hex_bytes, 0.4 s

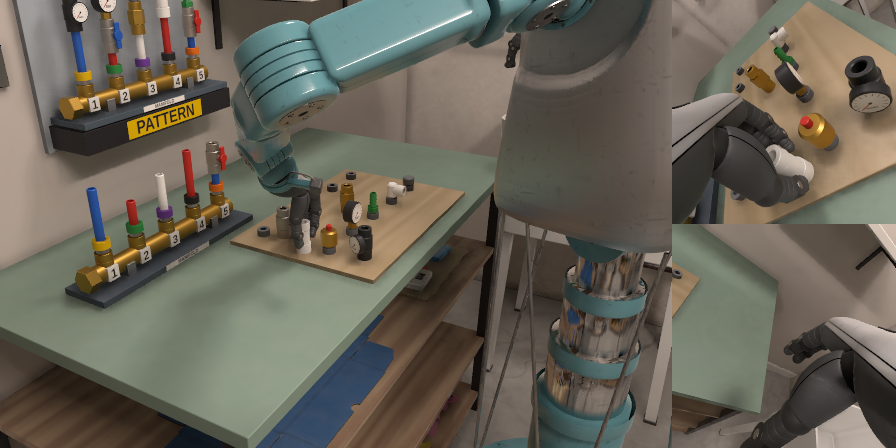R 420 268 1367, 0 100 0, -64 0 77, 96, tips 15 -12 123, 21 106 124, 4 106 125. L -61 490 1000, 0 100 0, -34 0 -94, 29, tips 15 -25 124, 21 -69 125, 4 -69 126. Base. Camera 529, 0 42 91, 100 1 0

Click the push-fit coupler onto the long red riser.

800800800800800800000800800800800800800800800800800800800800800800D7A8027C38007FF83E800800862801800800800
